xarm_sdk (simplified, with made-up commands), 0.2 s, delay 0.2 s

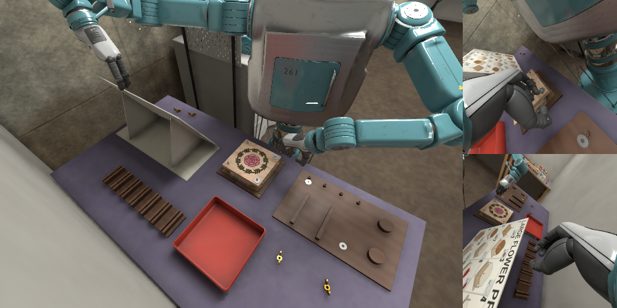R 380 -491 324, 0 0 -100, 61 79 0, 19, tips 15 30 124, 21 64 126, 4 64 125. L 344 6 75, 1 -1 -100, 48 88 0, 17, tips 17 -25 107, 17 -69 108, 6 -43 74. Base. Camera 830 -54 656, -61 -18 -77, -25 97 -3
right.set_servo_cartesian([380.3, -490.7, 324.3, -179.8, 0.2, 142.5])
right.set_gripper_position(165)
right.move_thumb(14.8, 30.1, 123.9)
right.move_index(21.2, 63.8, 125.7)
right.move_middle(3.9, 63.7, 125.5)
left.set_servo_cartesian([343.9, 6.2, 74.8, -179.8, 0.4, 151.1])
left.set_gripper_position(148)
left.move_thumb(16.6, -24.7, 106.9)
left.move_index(16.9, -69.4, 107.7)
left.move_middle(6.5, -43.4, 73.9)
base.move(0.0, 0.0, 0.0)

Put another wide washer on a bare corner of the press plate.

right.set_servo_cartesian([380.3, -490.8, 324.3, -179.8, 0.2, 142.5])
right.set_gripper_position(167)
right.move_thumb(14.4, 29.7, 124.0)
right.move_index(21.2, 63.6, 125.6)
right.move_middle(3.9, 63.6, 125.4)
left.set_servo_cartesian([372.0, 74.9, 36.3, -180.0, 0.1, 142.9])
left.set_gripper_position(150)
left.move_thumb(16.6, -24.6, 106.9)
left.move_index(16.7, -69.4, 107.6)
left.move_middle(6.5, -43.4, 74.0)
